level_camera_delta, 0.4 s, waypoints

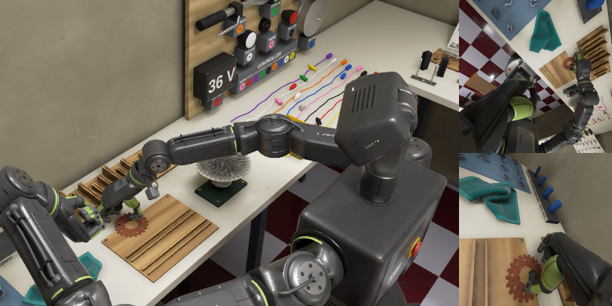R -228 1048 985, 2 100 -1, -98 1 -19, 26, tips 16 19 107, 16 76 107, 6 44 74, -10 41 66, -21 39 60. L -200 744 746, 65 20 73, 4 -97 23, 0, tips 32 -78 94, 29 -110 121, 5 -40 64, -10 -37 59, -22 -38 55. Base. Camera 1067, 3 63 77, 100 -5 0

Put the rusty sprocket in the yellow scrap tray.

R499521501500505500499t500501500i500500500m500500499r500500499l500500500 L500500500500500500501t500500500i500500500m500500501r500500500l500501500 B500500500
